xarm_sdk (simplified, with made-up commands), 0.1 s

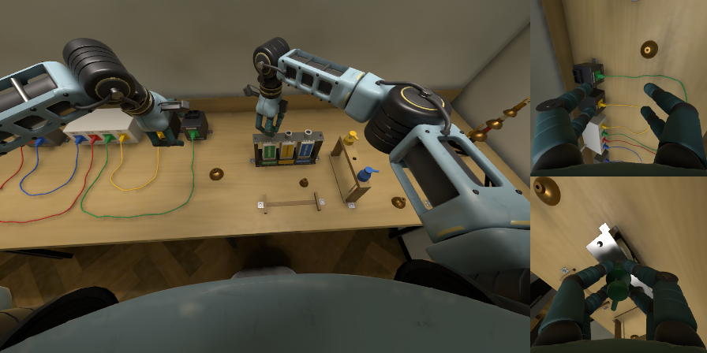R 573 -53 172, 0 0 -100, 81 -59 0, 8, tips 19 -12 131, 19 13 130, -19 12 131, -19 -13 130. L 513 222 250, 43 -1 -90, -90 1 -43, 66, tips 19 41 131, 19 -42 131, -19 -42 131, -19 41 131. Base. Camera 123 -4 597, 53 -4 -85, -7 -100 0
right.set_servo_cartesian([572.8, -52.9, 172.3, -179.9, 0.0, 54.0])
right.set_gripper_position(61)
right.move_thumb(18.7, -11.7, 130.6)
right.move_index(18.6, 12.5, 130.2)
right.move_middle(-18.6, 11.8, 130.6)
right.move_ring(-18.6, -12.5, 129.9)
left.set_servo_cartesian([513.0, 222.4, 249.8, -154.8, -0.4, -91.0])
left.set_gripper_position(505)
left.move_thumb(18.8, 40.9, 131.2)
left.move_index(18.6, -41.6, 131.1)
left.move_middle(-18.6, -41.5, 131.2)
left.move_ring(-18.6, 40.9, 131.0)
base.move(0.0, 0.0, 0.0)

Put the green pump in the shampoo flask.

right.set_servo_cartesian([573.5, -53.3, 167.0, -179.9, 0.1, 45.1])
right.set_gripper_position(0)
right.move_thumb(17.7, -3.6, 127.4)
right.move_index(20.6, 2.7, 126.2)
right.move_middle(-16.6, 2.8, 126.5)
right.move_ring(-16.6, -7.4, 127.8)
left.set_servo_cartesian([513.1, 222.6, 249.7, -154.8, -0.4, -91.0])
left.set_gripper_position(501)
left.move_thumb(18.8, 41.7, 131.5)
left.move_middle(-18.6, -41.1, 131.2)
left.move_ring(-18.6, 41.0, 131.1)
base.move(0.2, -0.2, 0.0)
